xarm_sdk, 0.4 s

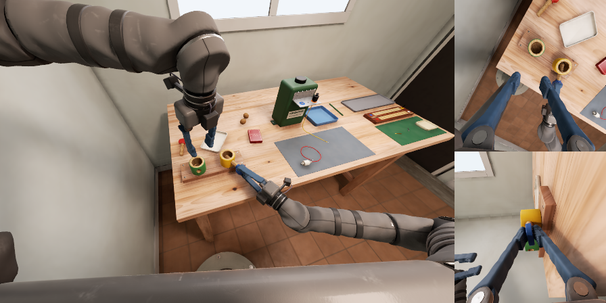R 438 -76 57, 77 64 -4, 4 -11 -99, 11. L 401 61 247, 11 13 -99, 62 -78 -3, 42. Camera 97 -3 573, 65 -3 -76, -4 -100 0
right.set_servo_cartesian([437.7, -75.9, 57.0, -92.4, -6.5, -50.2])
right.set_gripper_position(75)
left.set_servo_cartesian([401.2, 60.9, 247.0, -178.3, -9.6, 38.1])
left.set_gripper_position(289)

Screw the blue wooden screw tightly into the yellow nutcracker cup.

right.set_servo_cartesian([437.3, -76.4, 56.1, -93.5, -42.9, -48.5])
right.set_gripper_position(420)
left.set_servo_cartesian([401.2, 60.9, 247.0, -178.4, -9.6, 38.1])
